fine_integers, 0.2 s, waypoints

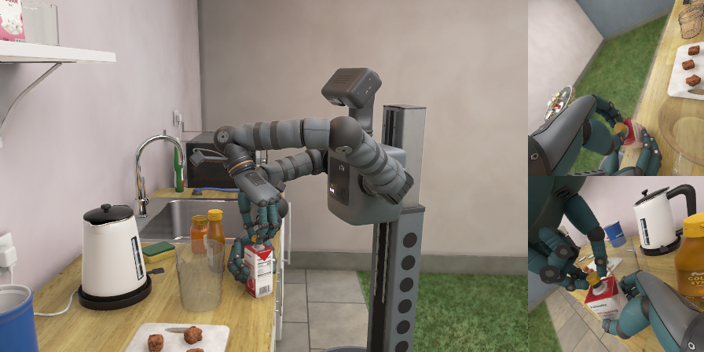R 451 276 51, 1 87 -48, 100 -1 0, 45, tips 16 14 124, 21 73 125, 4 76 125, -12 75 122, -28 71 109. L 452 276 135, -1 0 -100, 47 -88 0, 15, tips 15 -33 124, 25 -63 125, 6 -63 125, -10 -43 55, -22 -42 51. Camera 700 1120 474, -29 -93 -23, -95 30 0
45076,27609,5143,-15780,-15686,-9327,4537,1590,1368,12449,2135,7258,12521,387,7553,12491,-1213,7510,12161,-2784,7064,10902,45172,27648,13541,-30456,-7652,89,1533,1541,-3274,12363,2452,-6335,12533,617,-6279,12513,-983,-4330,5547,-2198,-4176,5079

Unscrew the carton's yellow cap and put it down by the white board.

45148,27550,4891,-15823,-15667,-9285,4643,1593,1261,12452,2132,7414,12529,385,7651,12489,-1212,7659,12161,-2784,7214,10902,45946,29470,14849,-30605,-7064,97,28,1753,-4730,11869,2255,-5406,12233,616,-5660,12284,-997,-4310,5557,-2144,-4141,5108
